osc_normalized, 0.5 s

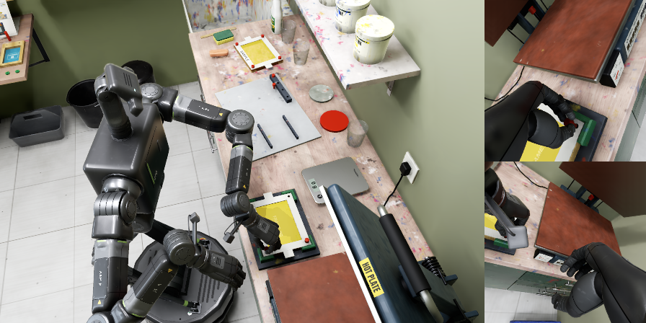R 341 -343 201, 0 0 -100, 100 0 0, 38, tips 15 20 124, 21 74 125, 4 74 126, -12 74 122, -28 76 109. L 445 -187 74, 0 0 -100, -96 28 0, 6, tips 15 -35 124, 24 -53 125, 6 -59 125, -11 -43 56, -22 -42 51. Base. Camera 494 -835 1383, -10 61 -79, 99 10 -5

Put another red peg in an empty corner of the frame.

[0.000, 0.000, 0.000, 0.000, 0.000, 0.000, 0.20, 0.000, 0.000, 0.000, 0.000, 0.000, 0.000, 0.000, 0.000, 0.000, 0.000, 0.000, 0.000, 0.000, 0.000, 0.000, 0.001, 0.003, -0.073, 0.000, 0.000, 0.000, 1.00, 0.000, 0.000, 0.000, 0.000, 0.000, 0.000, 0.000, 0.000, 0.000, 0.000, 0.000, 0.000, 0.000, 0.000, 0.000, 0.000, 0.000, 0.000]
